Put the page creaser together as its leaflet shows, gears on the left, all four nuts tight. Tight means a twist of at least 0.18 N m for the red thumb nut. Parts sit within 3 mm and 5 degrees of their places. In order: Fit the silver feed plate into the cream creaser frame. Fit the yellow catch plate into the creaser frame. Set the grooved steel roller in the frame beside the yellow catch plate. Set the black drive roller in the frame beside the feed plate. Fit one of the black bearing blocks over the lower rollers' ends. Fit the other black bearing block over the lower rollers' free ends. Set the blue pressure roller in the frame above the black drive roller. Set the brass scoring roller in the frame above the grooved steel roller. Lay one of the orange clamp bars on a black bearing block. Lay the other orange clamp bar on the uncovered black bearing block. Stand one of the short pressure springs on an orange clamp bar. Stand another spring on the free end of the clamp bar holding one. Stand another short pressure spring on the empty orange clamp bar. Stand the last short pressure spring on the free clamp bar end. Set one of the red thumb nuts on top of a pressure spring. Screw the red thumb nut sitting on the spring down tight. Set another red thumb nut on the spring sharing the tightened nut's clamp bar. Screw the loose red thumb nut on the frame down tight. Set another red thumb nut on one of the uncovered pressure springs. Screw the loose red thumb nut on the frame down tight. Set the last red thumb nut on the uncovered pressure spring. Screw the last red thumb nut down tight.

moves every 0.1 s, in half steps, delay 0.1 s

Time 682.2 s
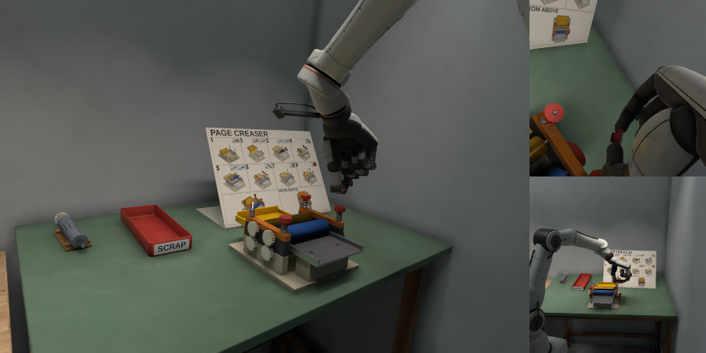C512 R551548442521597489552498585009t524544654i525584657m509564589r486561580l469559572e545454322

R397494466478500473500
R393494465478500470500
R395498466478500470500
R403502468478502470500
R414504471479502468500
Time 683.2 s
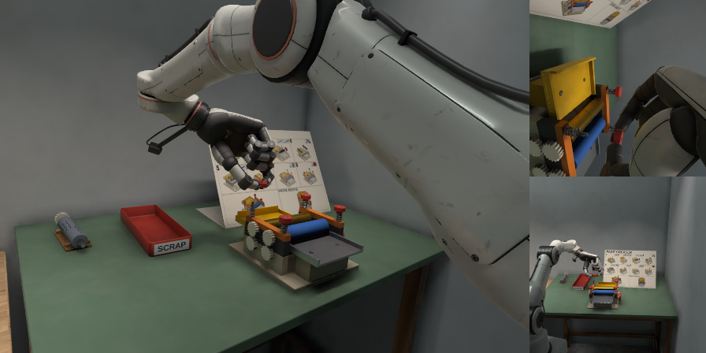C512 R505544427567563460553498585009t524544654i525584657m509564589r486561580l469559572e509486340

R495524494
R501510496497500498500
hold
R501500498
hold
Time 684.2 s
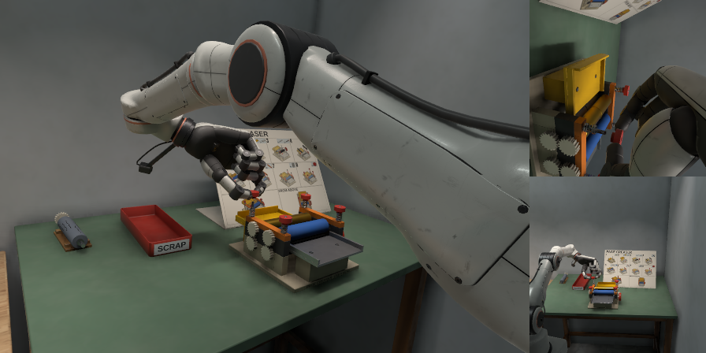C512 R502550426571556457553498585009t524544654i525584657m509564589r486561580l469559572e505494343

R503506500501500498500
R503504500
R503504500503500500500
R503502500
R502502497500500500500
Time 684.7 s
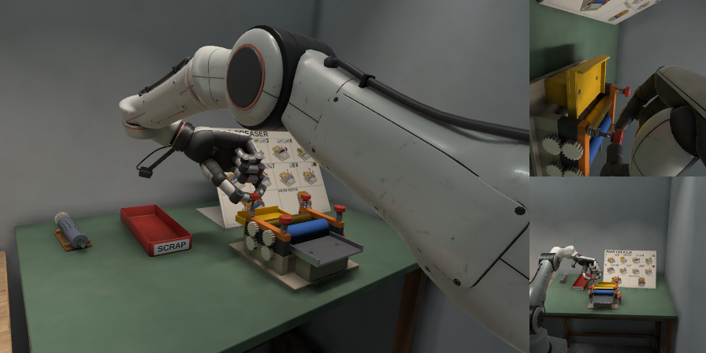C512 R502551427571556458553496585009t524544654i525584657m509564589r486561580l469559572e504495343

R501502498
R503502500
R503502500
R502502497
R502504497
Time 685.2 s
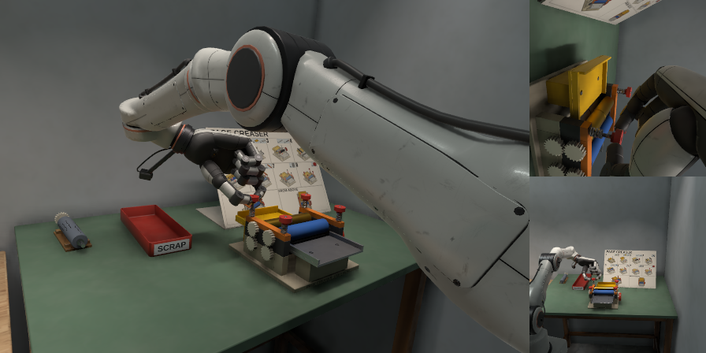C512 R502552427571556458553496585009t524544654i525584657m509564589r486561580l469559572e504495343

R501506498
R503510500
R503510500
R501506498
R501498498
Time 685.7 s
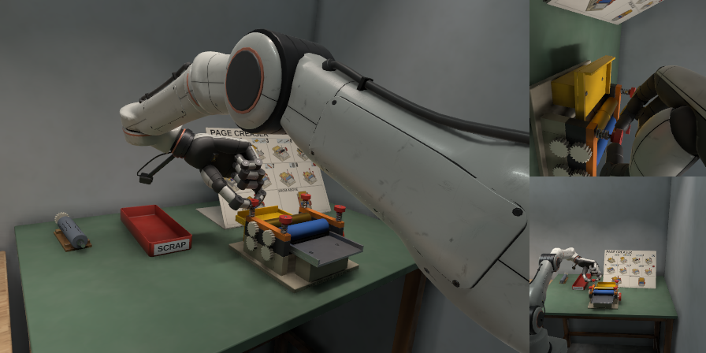C512 R502555427571556458553496585009t524544654i525584657m509564589r486561580l469559572e504496344

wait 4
Ri501493497
Rt500503499i500497499
Rt500499500i500501500
hold
Rt500498500i500501500
R504498498t500498500i500502500
Rt500496500i500504499
Rt500493500i499511499m500498507r500497504l501498505
Rt500496500i499509499m500499508r500496506l500498505
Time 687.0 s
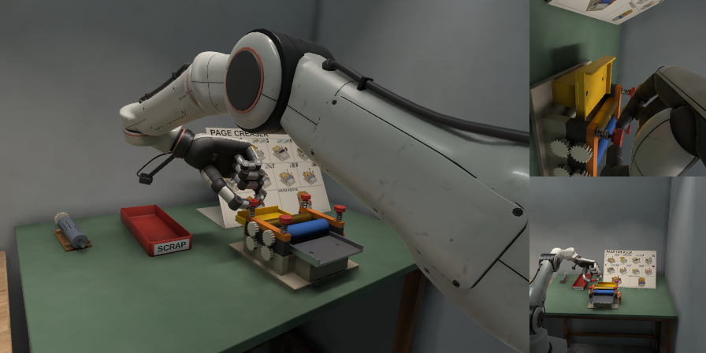C512 R502555427571556458553496585014t524541654i525588657m509564589r486561580l469559572e504496343

Ri499505500m500500508r500497509l501497508
Rm500500508r500499507
Rm500499507r500500506l500500504
Rm500499506l501500502
Rr500500503l501500503
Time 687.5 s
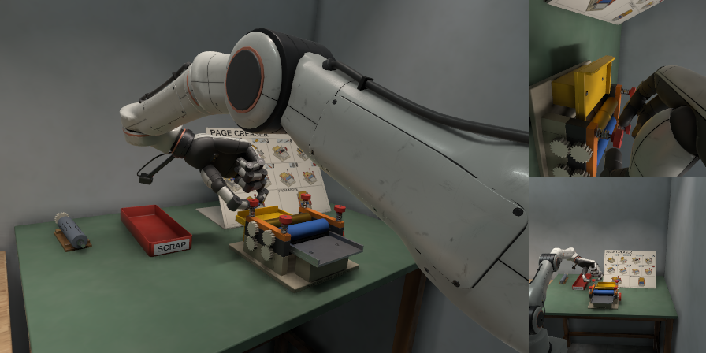C512 R502555427571556458553496585021t524537654i524596656m509562602r486557590l469556581e504496343

Rl501500502
Rl500500502
Rr500500501
hold
R506498499
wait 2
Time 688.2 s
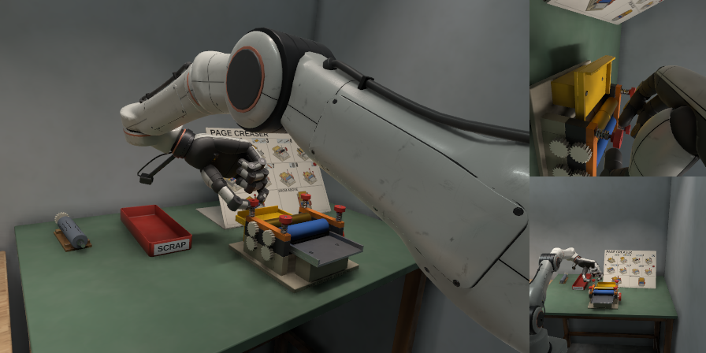C512 R503555427571556458553496585021t524537654i524596656m509562605r486557594l470556584e504496343

hold
R499492502
R495484504
R491474505
R488468506
R484458508500492503500
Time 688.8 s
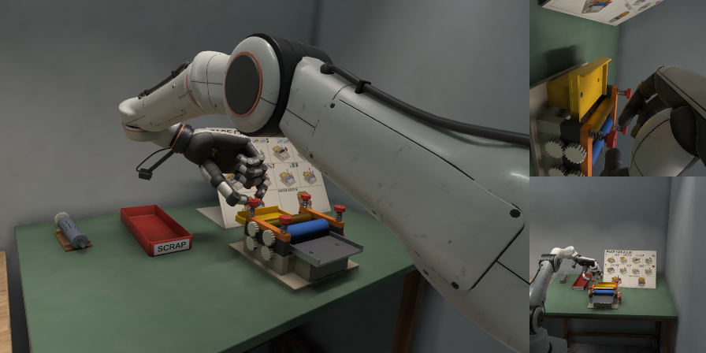C512 R501551428571556458553496585021t524537654i524596656m509562605r486557594l470556584e504497344

R484454508504484505500
R492464501504480508500
R501486496504476511500
R506496492506472512500t499495501i499505500
R506498489506468515500t495490511i497511511
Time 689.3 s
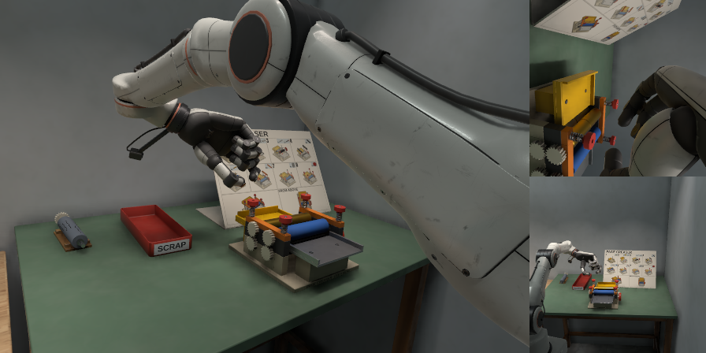C512 R498543430574560470540497591021t524537654i524596656m509562605r486557594l470556584e506486338

R505498491505466516500t496487518i497515521
R506498492504466518500t499486518i499511517
R509498492504466518500t503491511
R509496492504466518500t502495504i501504502
R509498492501468518500t501499501
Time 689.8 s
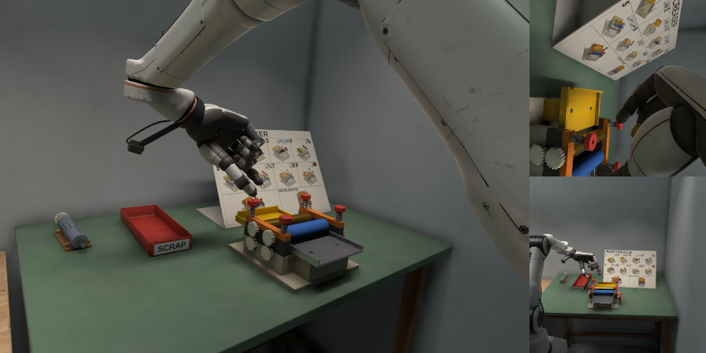C512 R499544429571570495510497599047t521519675i521613677m509562605r486557594l470556584e517464324

R509498492499468517500t500498500i500503501
R509498492499466517500t499498500
R509498495498466519500
R511498496496466518500
R509498495495468516500
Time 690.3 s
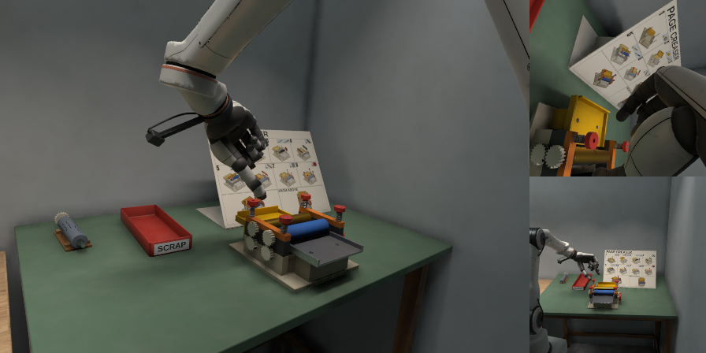C512 R500544429559580515479498598052t521516676i522617678m509562605r486557594l470556584e531452311

R511498493495468516500
R512498494492466517500
R511498496491468515500
R510498497492470514500
R510498497493472512500
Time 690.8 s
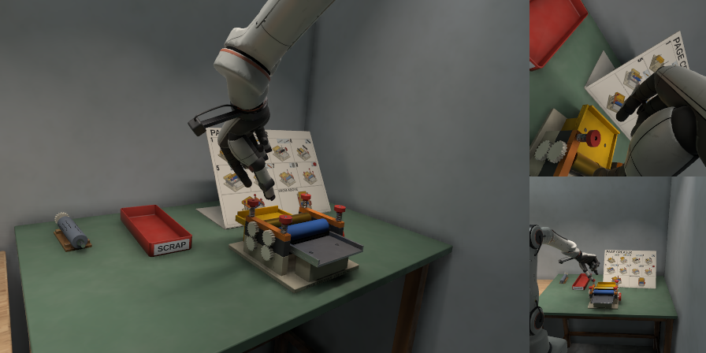C512 R501544428541588525450499586052t521516676i522617678m509562605r486557594l470556584e542447302

R510498497493476512500
R507498498491478511500
R506500499493478509500
R506500499493478509500
R507500498491478508500
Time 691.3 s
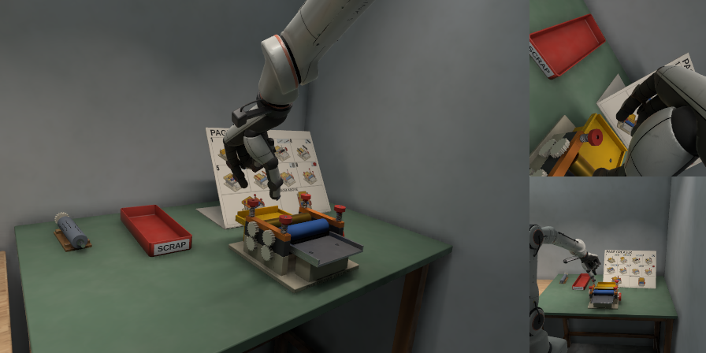C512 R501544428527592528431499572052t521516676i522617678m509562605r486557594l470556584e546446300

R506498499491478508500
R506500499491474508500
R507498501488472509500
R507498501485470509500
R507498501485468509500
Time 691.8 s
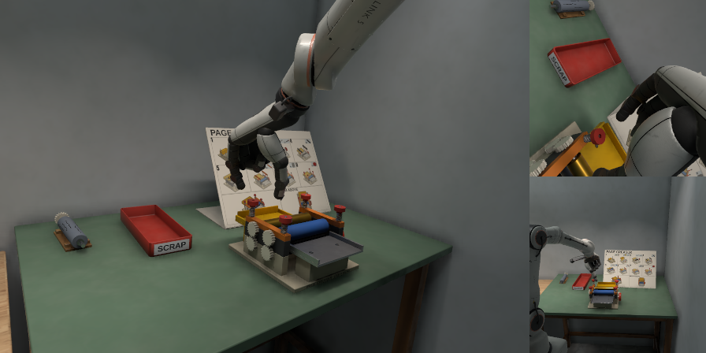C512 R502545428516596525416500554052t521516676i522617678m509562605r486557594l470556584e548447304

R507500501487466507500
R506500502485466506500
R506500502484466505500
R507500501484468505500
R507500501483468502500
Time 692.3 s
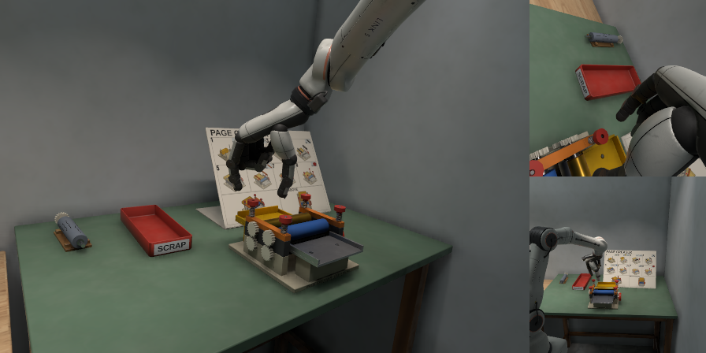C512 R503545428504599516403500525052t521516676i522617678m509562605r486557594l470556584e549451316

R506500502483466502500
R504506501483468502500
R504514501483470499500
R503526500488480499500
R501536498
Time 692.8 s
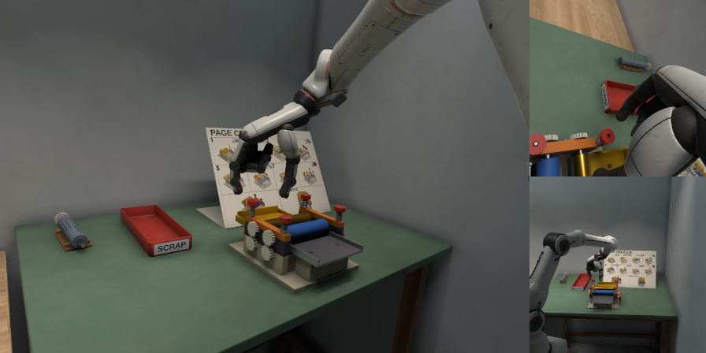C512 R504546428500600502400500494052t521516676i522617678m509562605r486557594l470556584e548461333

R501528496497498500500
hold
hold
hold
R522500514
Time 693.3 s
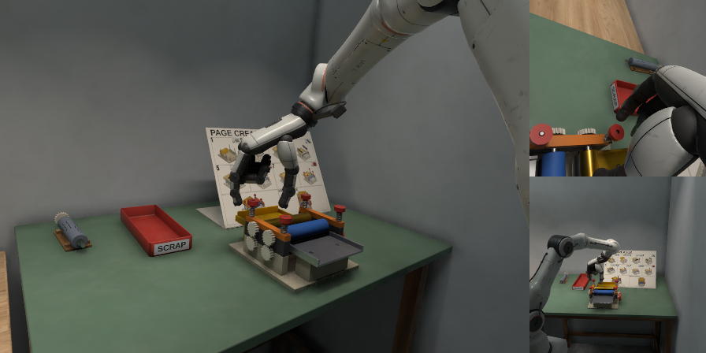C512 R504552428500600500400500490052t521516676i522617678m509562605r486557594l470556584e548464336

R543502529
R548502527
R539500515
R540498501501500498500i500493500
R541498484501500498500i501491500
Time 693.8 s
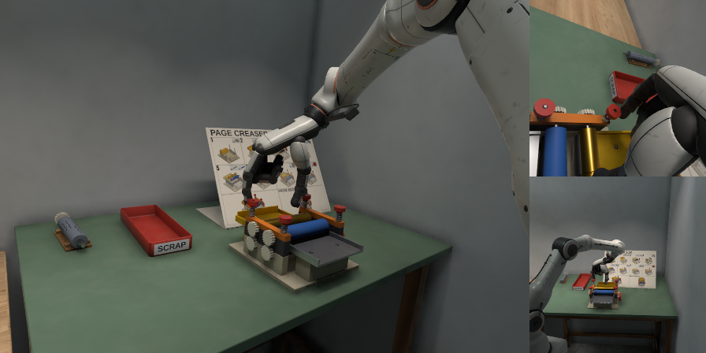C512 R511552433499600499400499491055t521516676i520624678m509562605r486557594l470556584e551467340

R529500467i502491500
R509500456i502496500
R487498462i501501500
R471498472i500503500
R464500487
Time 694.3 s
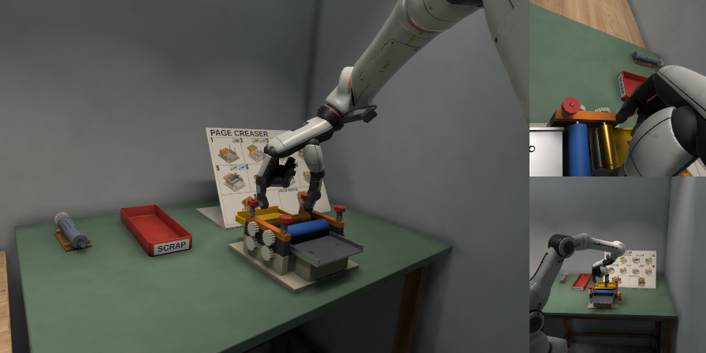C512 R517552426500600501400500491051t521516676i522614678m509562605r486557594l470556584e553461334

R463498502i499506500
R469498517i499507500
R478498528i497509500
R492498539i496509500
R509498537i496501500
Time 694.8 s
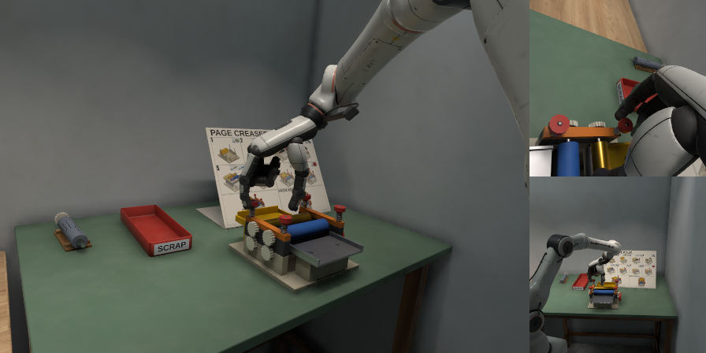C512 R509552427500600500401500490053t521516676i523620678m509562605r486557594l470556584e550463336

R525498527
R535498514i499496500
R540498501i501494500
R541498486i502492501
R527498468i503492501
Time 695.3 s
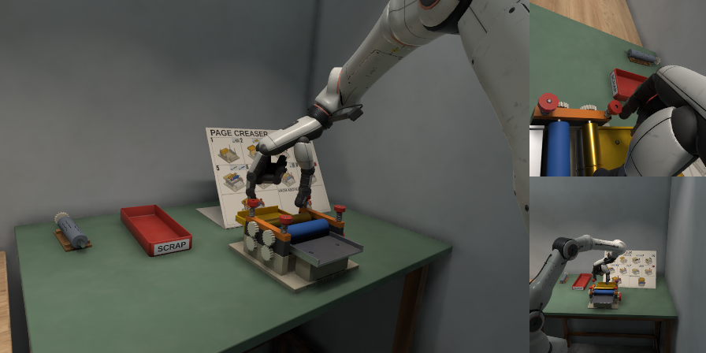C512 R515552433500600500400500491055t521516676i518623677m509562605r486557594l470556584e552466340

R509500456i503495501
R487498462i501500500
R470498474
R463498489
R463498502i499506500
